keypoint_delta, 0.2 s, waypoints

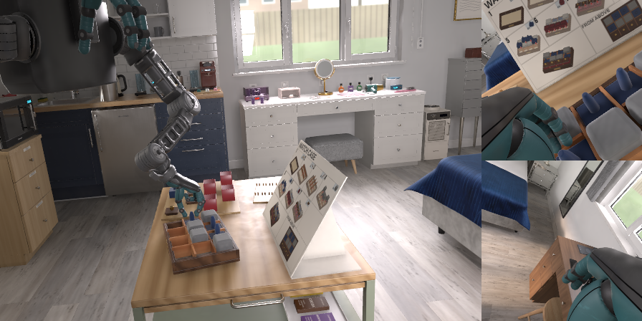R -192 -17 625, 0 100 0, 91 0 -41, 96, tips 15 -12 123, 21 106 124, 4 106 125, -13 107 122. L -199 509 1202, -1 100 -1, -97 -1 -26, 22, tips 14 -28 125, 24 -65 126, 6 -65 126, -10 -40 66. Base. Camera 590, -2 28 96, 100 7 0

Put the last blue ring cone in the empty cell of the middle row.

R500500500t500500500 L497472511496500498505500500t500500500i500500500m500500500r500500500 B500500500
